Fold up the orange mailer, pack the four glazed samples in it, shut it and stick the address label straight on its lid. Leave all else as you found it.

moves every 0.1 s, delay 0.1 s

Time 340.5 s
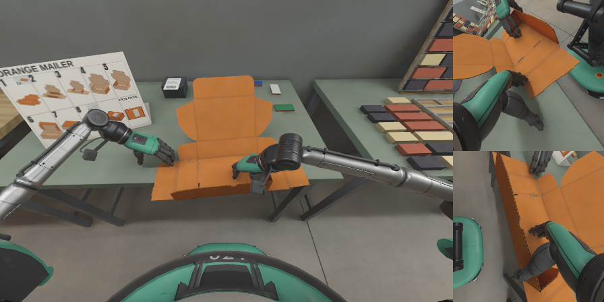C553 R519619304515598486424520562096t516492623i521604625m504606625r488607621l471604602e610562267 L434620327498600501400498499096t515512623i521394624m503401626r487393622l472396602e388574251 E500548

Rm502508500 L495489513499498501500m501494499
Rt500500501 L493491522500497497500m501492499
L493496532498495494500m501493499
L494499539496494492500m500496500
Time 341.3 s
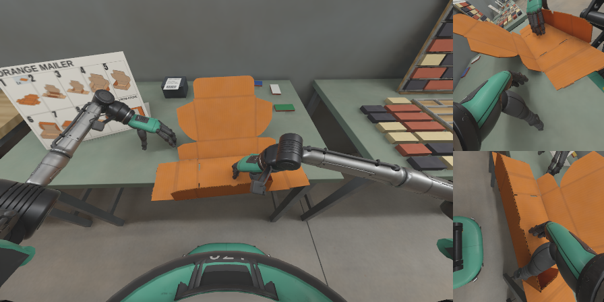C553 R520619304515598487424520562096t516491623i521604625m504605626r488607621l471604602e610562266 L434617345509598483401508490096t515512623i521394624m504393626r487393622l472396602e400574270 E500548

L519506494488501499500
Rt499500500 L514504483
Rm501510500 L511499476502499501500
L510492475506499501500
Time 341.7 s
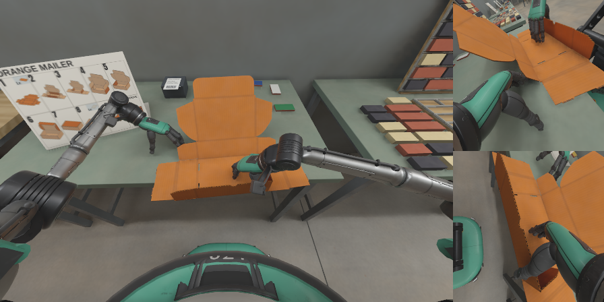C553 R519619304515598486424520562096t516492623i521604625m504606625r488607621l471604602e610562266 L442619340510595470401507490096t515512623i521394624m504393626r487393622l472396602e406574275 E500548

L513488477508500500500i500501501
Rm502510499 L516485478509500500500
L520485480510499501500i500499500
L524486482512499501500
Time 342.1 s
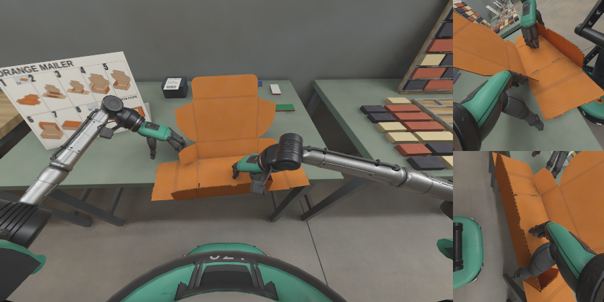C553 R519619304515598487424520562096t515492623i521604625m504606626r488607621l471604602e610562267 L448613330509598483401507489096t515512623i521396625m504393626r487393622l472396602e398578262 E500548

Rm501511498 L525492483511500500500
L523501485508500500500
L519511488503500500500
L515518490498500499500m501498499
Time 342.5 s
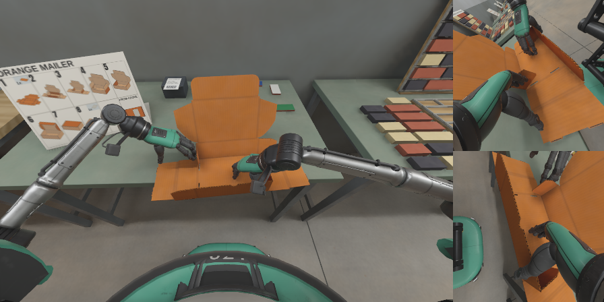C552 R520619304515598486424520562096t515492623i521604625m504606625r488607621l471604602e610562267 L458611324507600498401507489096t515512623i521394624m504395626r487393622l472396602e394579253 E500548

L504518489
L489512487500501500500
Rm502511499 L474504484502501501500
L464498483504500500500m499500500
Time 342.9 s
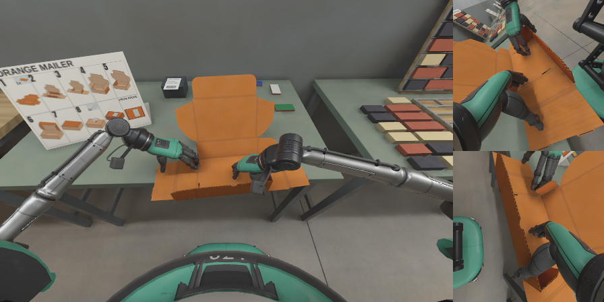C553 R519619304515598486424520562096t515492623i521604625m504606625r488607621l471604602e610562267 L457617318508600497401507490096t515512623i521394624m504393625r487393622l472396602e392580248 E500548

L470496487503500500500
L486498495
hold
Rt501500500
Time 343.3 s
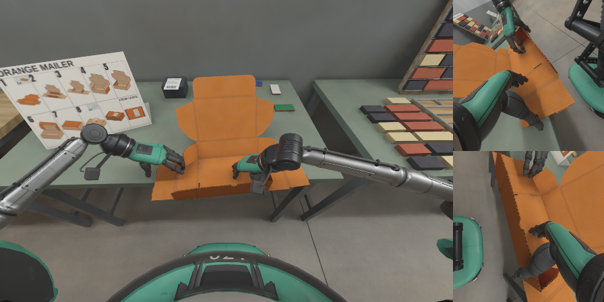C552 R520619304515598486425520562096t515492623i521604625m504606625r488607621l471604602e610562267 L447616314508600501401508490096t515512623i521394624m504393625r488393622l472396602e385574239 E500548

L500501501
hold
hold
Rt499500500
hold
hold
hold
hold
Rt499501500
hold
hold
hold
hold
hold
hold
hold
Rm501511499
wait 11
Rm502511499
hold
hold
hold
hold
hold
hold
hold
Rt500499500
hold
hold
Rt500501500
Rt500501500
hold
hold
Rm502512499
hold
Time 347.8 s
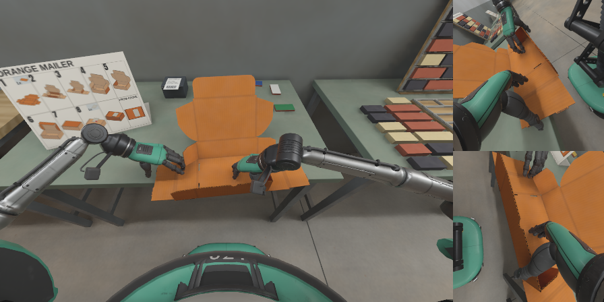C553 R520619304515598486424520562096t516493623i521604625m504606625r488607621l471604602e610562267 L447616313507600500401507490096t515512623i521394624m504393625r488393622l472396602e385574239 E500548

hold
Rt500501500
hold
hold
hold
Rm501512498
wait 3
Rt499500501
Rm502512498
hold
Rt499501500
Rt500501499
Rt500500499
hold
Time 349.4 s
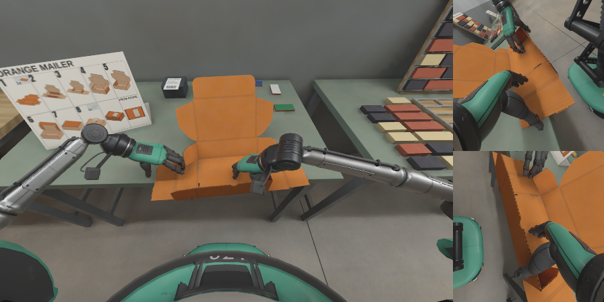C553 R520619304515598486424520562096t515493624i521604625m504607625r488607621l471604602e610562267 L447616313507600500401507490096t515512623i521394624m504393625r488393622l472396602e385574239 E500548

hold
hold
hold
hold
hold
hold
hold
Rm501511498
hold
hold
hold
hold
hold
hold
Rm502511499
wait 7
Rm501511499
Rm501511500
L491501488
L481502469
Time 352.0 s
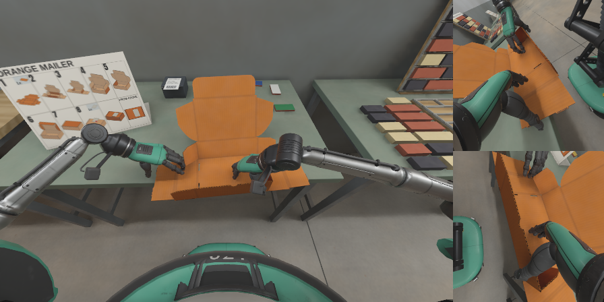C553 R520619304515598486424520562096t516492623i521604625m504606625r488607621l471604602e610562267 L447616313507600500401507490096t515512623i521394624m504393625r488393622l472396602e385574239 E500548

L478502458e485478454
L480501454e497490448
L486502452e507498444
Rm502512498 L495503450
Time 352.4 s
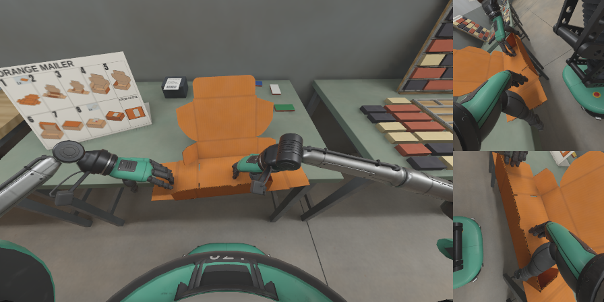C552 R520619304515598487424520562096t516492623i521604625m504606626r488607621l471604602e610562267 L439616297508600501401508489096t515512623i521394624m503393625r488393622l472396602e381567221 E500548

L504503454
R500509498 L511504462
L518504476
R500509499m502511498 L525504492
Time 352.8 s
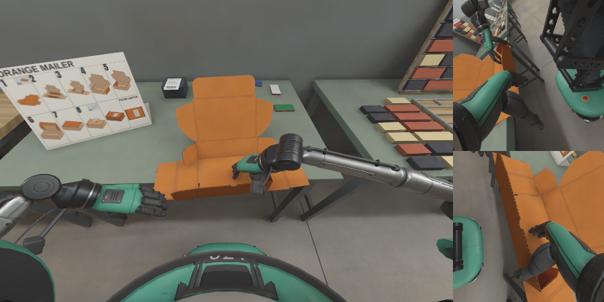C552 R520619304515598487424520562096t516492623i521604625m504607626r488607621l471604602e610562267 L439617278507600501401507489096t515512623i521394624m503393625r488393622l472396602e387567200 E500548

L524504507
L517502517
Rm502510498 L509501523
L505501528
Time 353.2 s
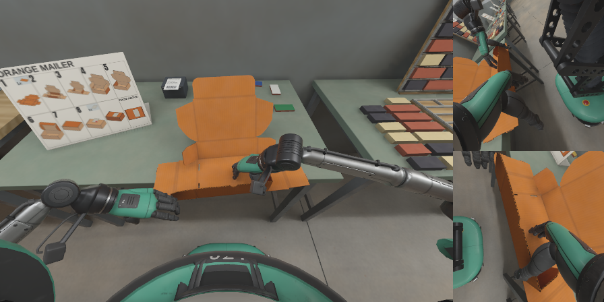C552 R520619304515598486424520562096t516492623i521604625m504607625r488607621l471604602e610562267 L449619278507600500401507489096t515512623i521394624m503393625r488393622l472396602e386569204 E500548

L507501529
Rt500499501 L512501529
Rt500497500m502510499 L514501529
Rt500497500 L514500530
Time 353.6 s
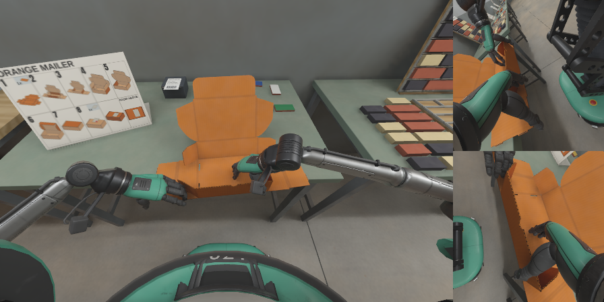C552 R520619304515598486425520562096t515491623i521604625m504607625r488607621l471604602e610562267 L453619289507600500401507490096t515512623i521394624m503393625r488393622l473396602e383571219 E500548

Rt500498499 L516500529l498499500
L520501526
L523501519l500499500
L525501510m500498500
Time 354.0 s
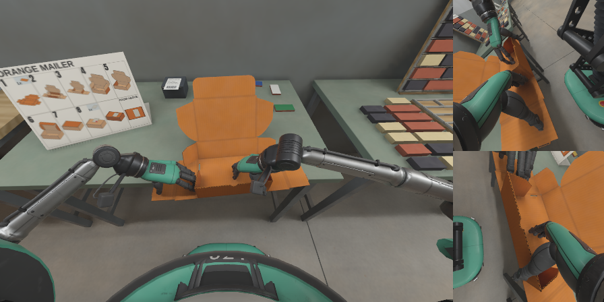C552 R520619304515598486425520562096t516488623i521604625m504607625r488607621l471604602e610562267 L460619301507600500401507490096t515512623i521394624m504395625r488393622l472396603e388579232 E500548

L521501502
L512500497i501497499
L496498498i501497499m500501500
Rm502509500 L477497501i501497499
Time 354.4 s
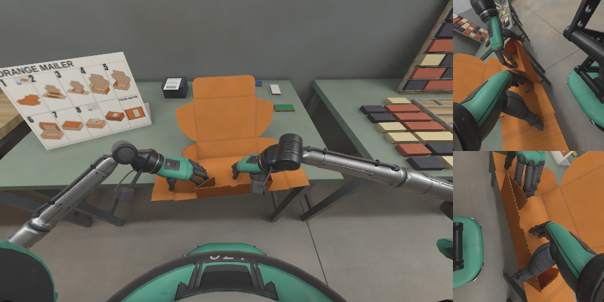C553 R520619304515598486424520562096t516488622i521604625m504607625r488607621l471604602e610562267 L469619302507600500401507490096t515512623i521396625m504393625r488393622l472395602e392583237 E500548

Rt499500500 L461495502i501498499
Rt499501501 L451493499
Rt499502501 L459494498500500500500i500499500
L480498500i500499499
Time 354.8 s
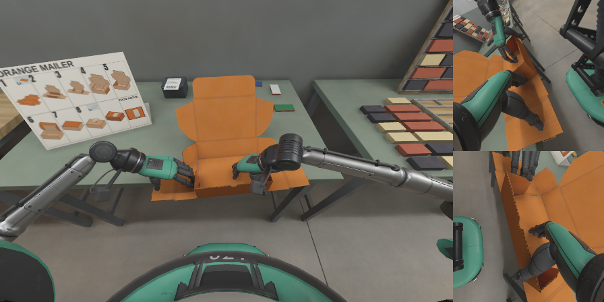C552 R520619304515598486424520562096t515487622i521604625m504607625r488607621l471604602e610562267 L454617302508600500401508489096t515512623i521396625m504394625r488393622l472395602e385575231 E500548

Rt500504500 L495500501
Rm502509499
Li500499500
Rt500501500 Li500500501
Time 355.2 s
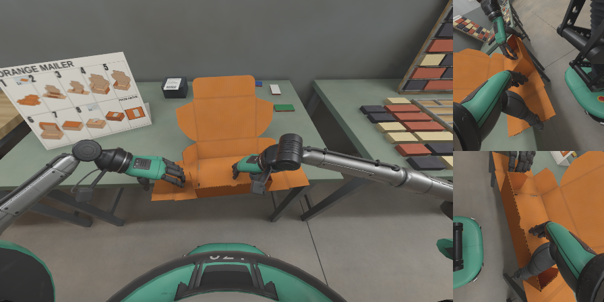C552 R520619304515598486424520562096t515491623i521604625m504607625r488607621l471604602e610562267 L449616302508600501401508489096t515512623i521395624m504394625r488393622l472395602e383572229 E500548

Rt500502501
L499502502i500501500
hold
Rt500501500m501509499 L499501502
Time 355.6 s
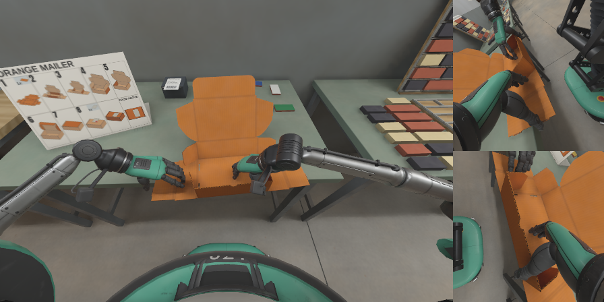C552 R520619304515598486424520562096t515492623i521604625m504607625r488607621l471604602e610562267 L449617302507600500401507489096t515512623i521396625m504394625r488393622l472395602e383572229 E500548

hold
Rt500499500
Rt500499500
hold
hold
hold
hold
Rm502508499
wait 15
Rt499501500
hold
hold
hold
hold
Rm501507500
hold
hold
hold
hold
Rt500499500
hold
Rt501500500
hold
hold
Rm502507500
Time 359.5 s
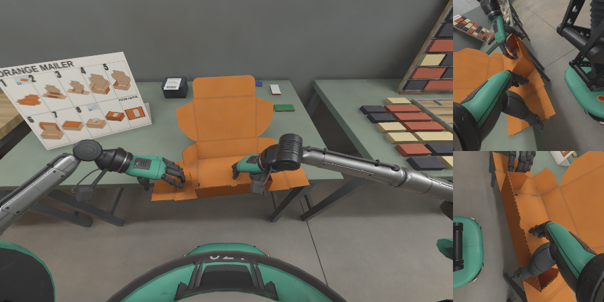C552 R520619304515598486424520562096t516492623i521604625m504606625r488607621l471604602e610562267 L449617302507600500401507489096t515512623i521398625m504394625r488393622l472395602e383572229 E500548

hold
hold
Rt499500500
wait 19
Li500496499
hold
hold
hold
hold
hold
hold
hold
hold
hold
hold
hold
hold
L491501494496489495500e500500479
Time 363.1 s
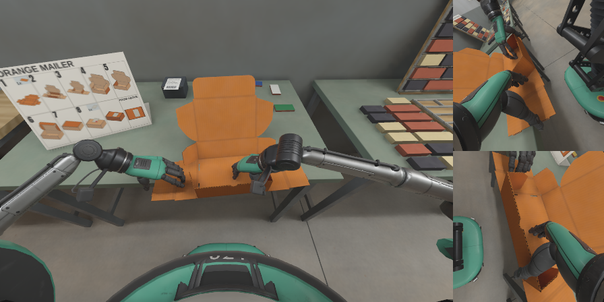C552 R520619304515598486424520562096t516492623i521604625m504606625r488607621l471604602e610562267 L449617302507600500401507489096t515512623i521394624m504394625r488393622l472395602e383572229 E500548

L483502487493478489500e504500457
L479503483492474487500e510502447
L479502483492473487500
L479503483491473487500
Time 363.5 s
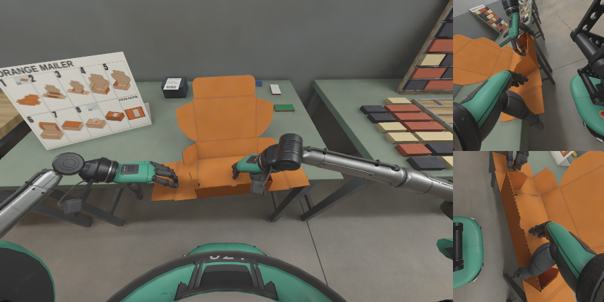C552 R520619304515598486424520562096t516492623i521604625m504606625r488607621l471604602e610562267 L444617297521598496408518464096t515512623i521394624m504394625r488393622l472395602e385573214 E500548

L479503483491473487500
Rm501508501 L479503483491474487500
L479504482491474487500
Rm501508500 L480505483490474487500
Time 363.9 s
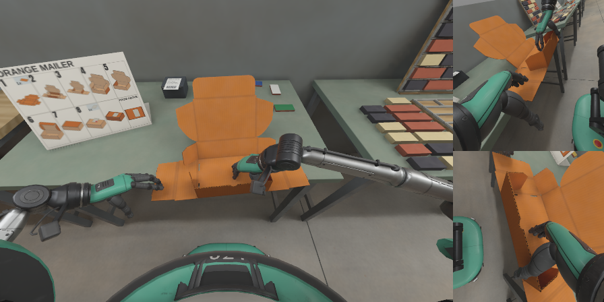C552 R519619304515598486424520562096t516492623i521604625m504606625r488607621l471604602e610562267 L435618289541591497435527429096t515512623i521394624m504394625r488393622l472395602e396575193 E500548

L481507483490474487500
L483513485490475486500
Rm502508499 L487519486489477485500
L494524491490483487500
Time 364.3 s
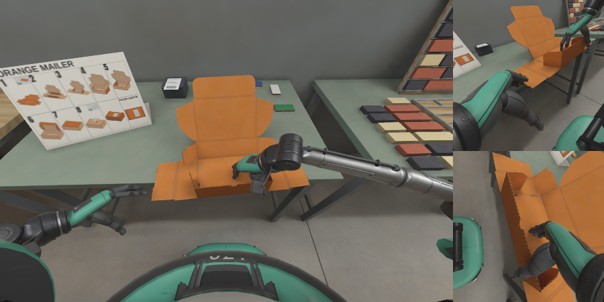C552 R519619304514598487424520562096t516492623i521604625m504606626r488607621l471604602e610562267 L428620282559581504473524407096t515512623i521394624m504394625r488393622l472395602e410574179 E500548

Rm502508499 L502526496492489489500
L510523502495494493500
Rm502508499 L515518504497497497500
L516513505
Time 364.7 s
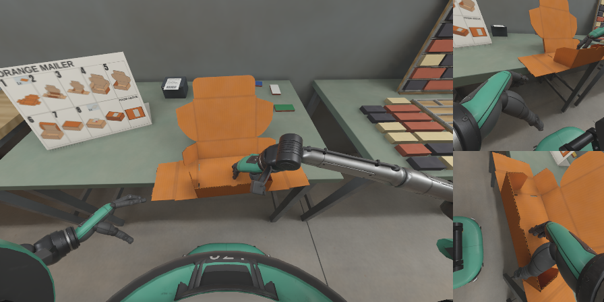C552 R520619304515598487424520562096t516492623i521604625m504606626r488607621l471604602e610562267 L428630279570571507494516401096t515512623i521394624m504394625r488393622l472395602e416576178 E500548

Rm502508499 L515510505e500503502
L512505505
Rm502508499 L510498505
Rm502508499 L507491503
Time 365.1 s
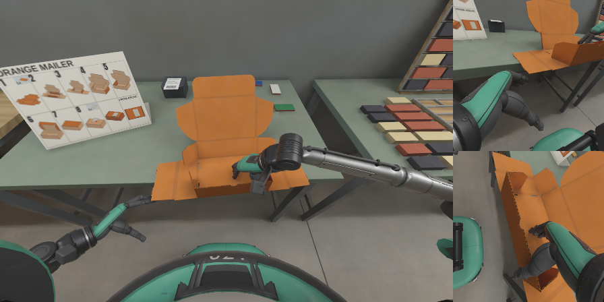C553 R520619304515598486424520562096t516492623i521604625m504607625r488607621l471604602e610562267 L435634281571570507495515401096t515512623i521394624m504394625r488393622l472395602e417578178 E500548

L504486502501502501500
L502479503505505501500
Rm502507499 L501474504509509500500
L500473506515515501500
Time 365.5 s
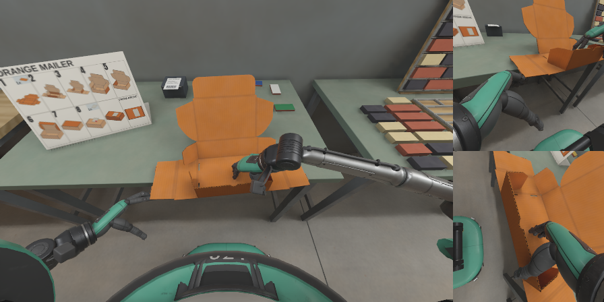C553 R520619304515598486424520562096t516492623i521604625m504607625r488607621l471604602e610562267 L437628282570571507492518402096t515512623i521394624m504394625r488393622l472395602e416576177 E500548

L500476508518518502500
Rt498501500 L499486506512513501500
L499495503
Rt497501500 L500499502
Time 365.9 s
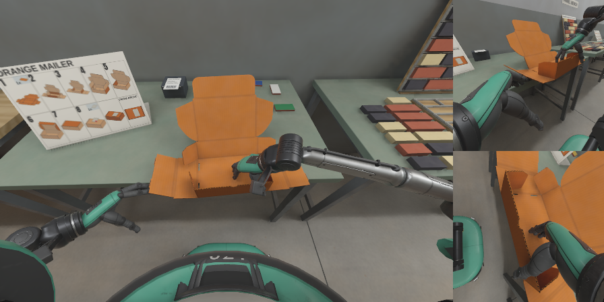C553 R520619304515598486425520563096t517491623i521604625m504608624r488607621l471604602e610562267 L437619284570571507472537412096t515512623i521395624m504394625r488393622l472395602e414579181 E500548

Rt497501500m502505501
Rt496501500
Rm502504501 Li501498499
hold
hold
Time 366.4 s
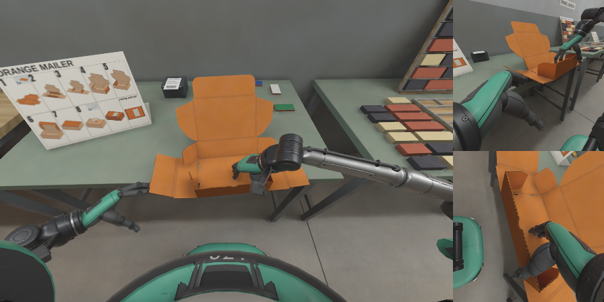C553 R520619304515598487425520563096t516492623i521604625m504608625r488607621l471604602e610562267 L437618284570571507471537412096t515512623i521396625m504394625r488393622l472395602e413579182 E500548

Rm503504501 Li501497499
Li501498499
Rm503503501
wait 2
Li501499500
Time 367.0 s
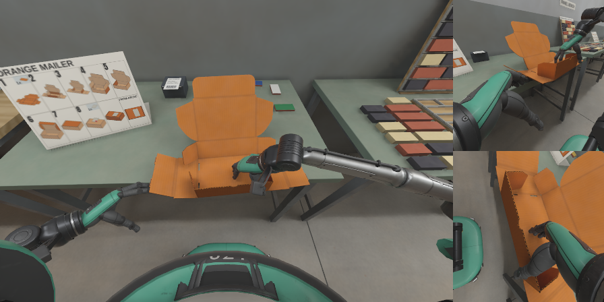C553 R520619304515598487425520563096t516492623i521604625m504607625r488607621l471604602e610562267 L437618284570571507471537412096t515512623i521395624m504394625r488393622l472395602e414579182 E500548

Rt496501500m503503501 Li501501500
Rm503502501 Li501503501
Li501504501
Li501504501
Li500504501
Li500504501
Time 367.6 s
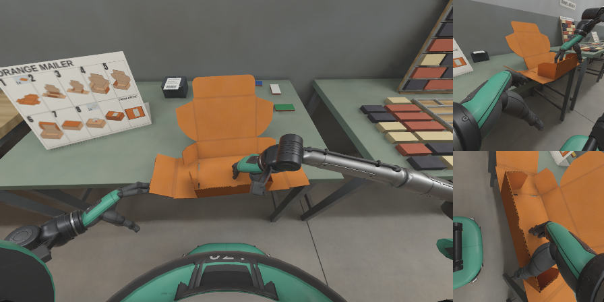C553 R520619304515598487425520563096t515491623i521604625m504607625r488607621l471604602e610562266 L437618284570571507471537412096t515512623i521401625m504394625r488393622l472395602e414579182 E500548

Li500503501
Li501503501
hold
Rt498502500m503502501
hold
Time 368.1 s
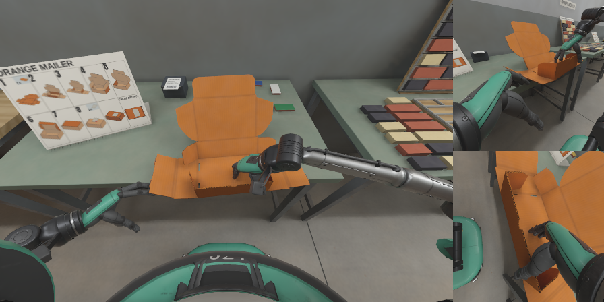C553 R520619304515598487425520563096t515491623i521604625m504607625r488607621l471604602e610562266 L437618284570571507471537412096t515512623i521406627m504394625r488393622l472395602e414579182 E500548

Rt498501500
Rm503501500
Li501499500
Rt498501500
R501509499
Rt498500500i500501500m500500501 Li501498500
Rt498485495m500500501
Rt497484494
Rt497485493m501500500 Li500499499
